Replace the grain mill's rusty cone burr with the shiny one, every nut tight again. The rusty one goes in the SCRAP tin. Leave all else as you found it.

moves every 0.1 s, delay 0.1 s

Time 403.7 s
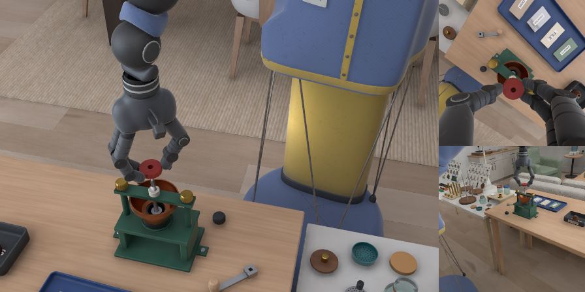C542 R466675427500600501408500462034t500472676i515529678m485528678e426548520

hold
R501498501
hold
hold
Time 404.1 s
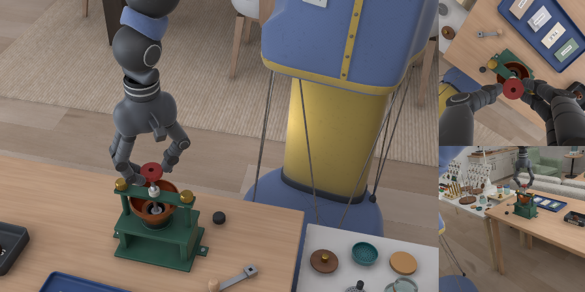C542 R466676427500600500408500461034t500472676i515529678m485528678e425549521

hold
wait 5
R501500500
R501503501
R502504501
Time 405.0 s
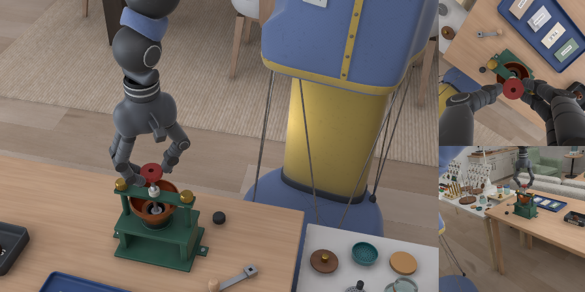C542 R466677426500600500408500461034t500472676i515529678m485528678e425549521

R502504501
R502504500
R501504500e494511497
R501504500e491515497
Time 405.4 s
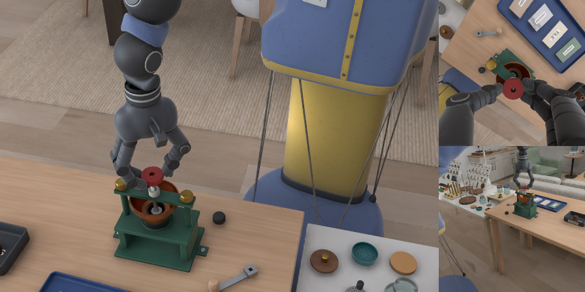C542 R467679427500600500408500461034t500472676i515529678m485528678e425550520

R501504501e491516497
R501504501e494512497
R502504501
R502504501
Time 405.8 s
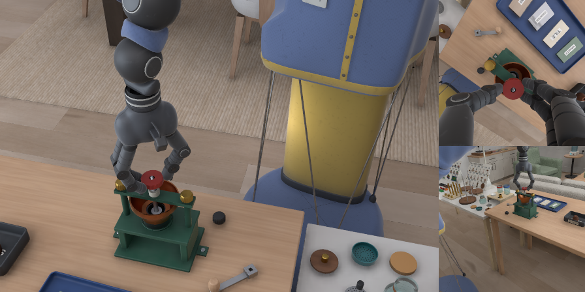C542 R466682427500600500408500461034t500472676i515529678m485528678e422556519

R501504500
R501505500
R501505501
R501504501
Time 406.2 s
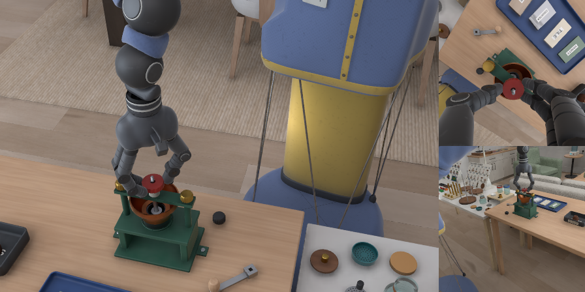C542 R466685427500600500408500461034t500472676i515529678m485528678e421557518

R501503501
R502502500
R501498501
R501498500
hold
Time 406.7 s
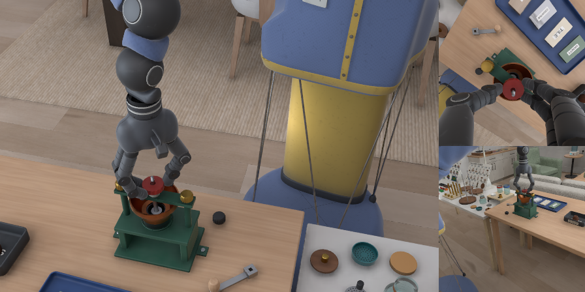C542 R466685427499600500408499462034t500472676i515528677m485527677e421558518

hold
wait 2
R502499500500511500500
R502499500500523500500
R502499499500535500500
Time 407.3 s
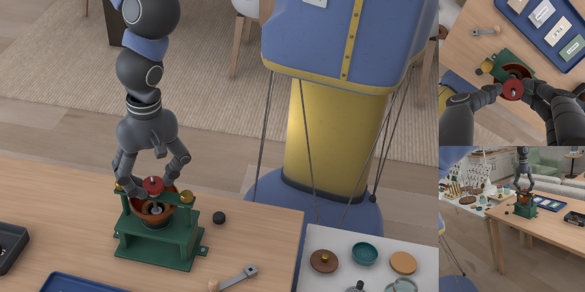C542 R466686427500600500404499472034t500472676i515528677m485527677e420559518

R502499499500544500500e494513497
R502499499500549500500
R502499499500550500500
R501499499500550500500e493513498
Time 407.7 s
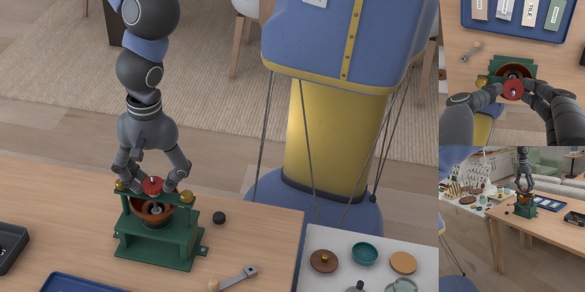C542 R466686426500600500404500528034t500472676i515528677m485528677e418563517

R501499499500550500500
R501499499500550500500
R500499499500549500500e494513499
R500499500500549500500
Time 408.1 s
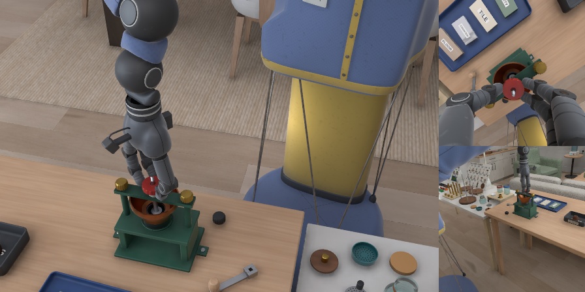C542 R466686426500600500449500586034t500472676i515529677m485528677e415568517

R500499500500550500500e495511499
R500499500500550501500
R500499500500550501500
R500499501500549500500e495512500
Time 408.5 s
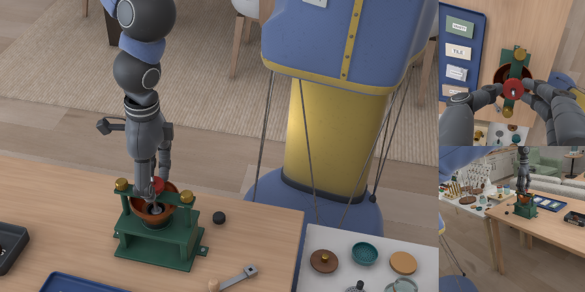C542 R466686426500600500521500598034t500472676i515529677m485528677e413572516

R500499501500548500500
R500499501500547500500
R501499501500547500500e495510500
R501499502500547501500
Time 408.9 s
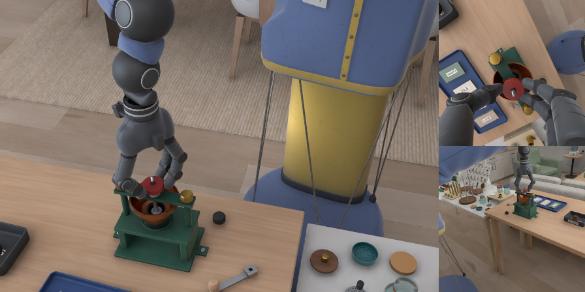C542 R465686426500600500580500559034t500472676i515528677m485528677e411577517

R501499502500548501500
R501499502500548500500e497508500
R501499502500547500500e502493502
R502499502500545500500e503492501
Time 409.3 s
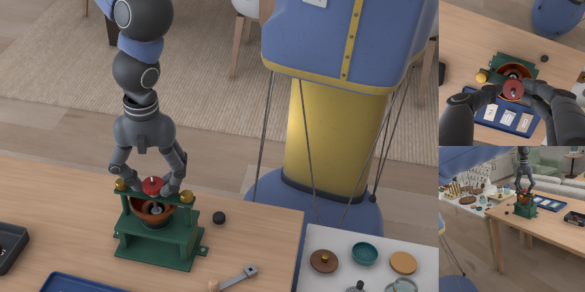C542 R465686426500600500599500483034t500472676i515528677m485528677e410578517

R502499502500545500500
R502499502500547500500e497509499
R502499501500547500500
R503499501500545500500e502497499
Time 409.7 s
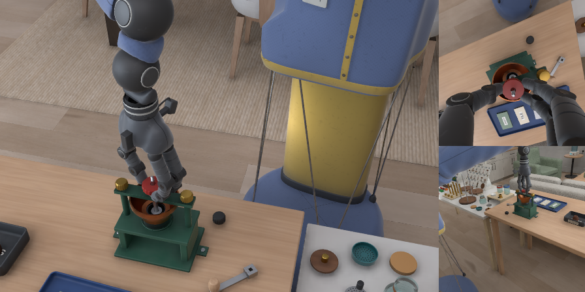C542 R465686427500600500572500430034t500472676i515528677m485528677e410579517

R503499501500544500500e504491500
R503499501500545500500
R503499501500546500500e497508499
R503499501500540500500e501498499
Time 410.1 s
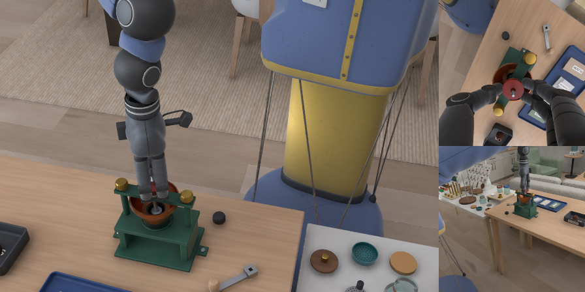C542 R466686427500600500512500401034t500472676i515528677m485527677e410577517

R503499500500532500500e507485500
R503499500500520500500e507486500
hold
hold
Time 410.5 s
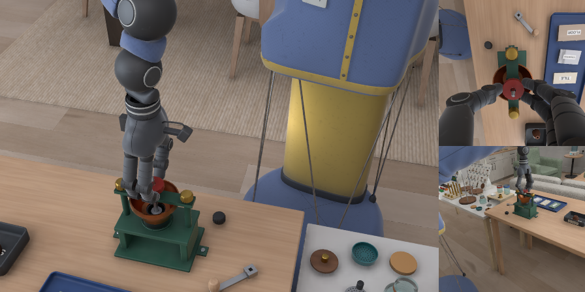C542 R466686427500600500464500407033t500472676i515528677m485528677e413573517

R501499500500500500500
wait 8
Rt500508498i500493498m500494499
R502499500500499500500t500501500i500499500m500499500
Rt500499500i500501500m500501500
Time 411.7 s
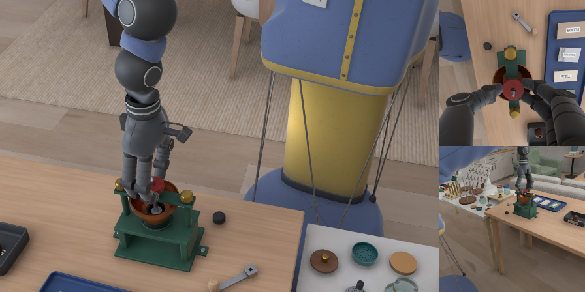C542 R466686427500600500463500407034t500471676i515528677m485528677e413573517

R502499500500497500500t500498500i500503500m500503500
R502499501500487500500t500498500i500503500
R501499501500476500500
R500499501500465500500i500501500m500501500e502496500
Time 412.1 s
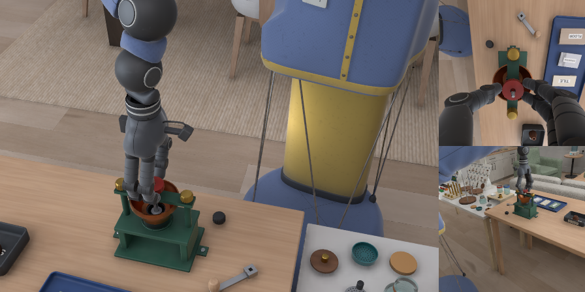C542 R466686427500600500482500402040t500468677i515531677m485531678e413572517

R500499500500457500500t500499500
R501498500500453500500t500498500m500501500e505491500
R501498500500452500500
R500498500500453500500m500501500e505491500
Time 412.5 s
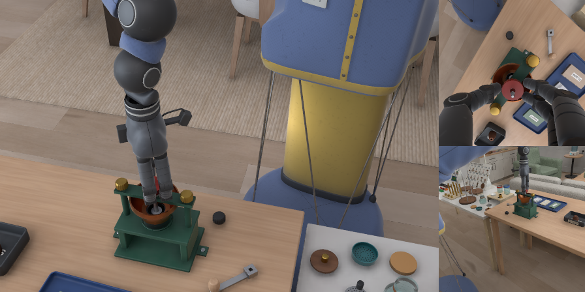C542 R466686427500600500540500408042t500467677i515532677m485531678e414569517

R500498500500453500500i500501500
R501498500500452500500i500501501e505491500
R501499500500453500500
R501498500500453500500e505491500
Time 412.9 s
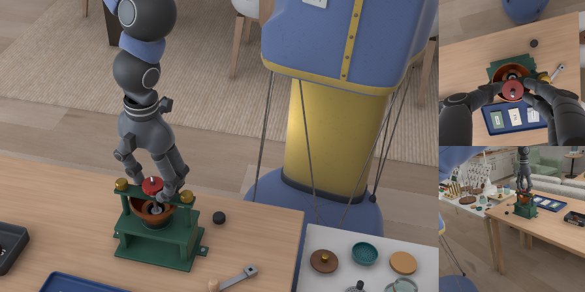C542 R465686427500600500590500457043t500466677i515532678m485532678e417565517

R501498499499452500500
R501499500499451500500e507490499
R502499500500450500500
R502498499500450500500e509489497
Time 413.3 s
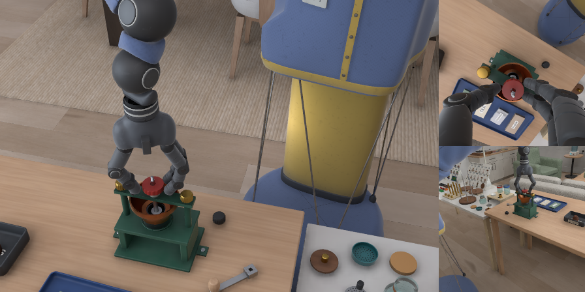C542 R465686426500600500593500537043t500466677i515533678m485532678e421559517

R502498500500450500500
R502498500500450500500e508489499
R502498500500451500500
R502498500499451500500e510489498
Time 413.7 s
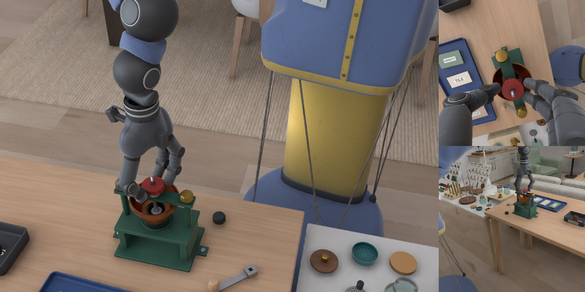C542 R466686426500600500551500586043t500466677i515533678m485532678e424554517

R502498500499450500500
R502498501500450500500
R502499501500450500500e511489497
R502499501500451500500
